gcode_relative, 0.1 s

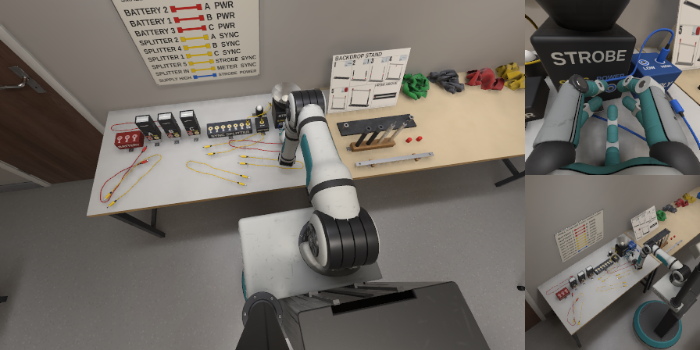R 722 -102 812, 91 -33 -26, -40 -56 -72, 33, tips 0 -25 147, 24 -8 147, 15 20 147, -14 19 146, -24 -8 146. Base. Camera 5 176 1741, 44 -7 -90, -17 -99 0

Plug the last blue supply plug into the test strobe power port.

G91 G1 X-1.0 Y0.1 Z0.1 A0.0 B0.0 C0.0 S38.9
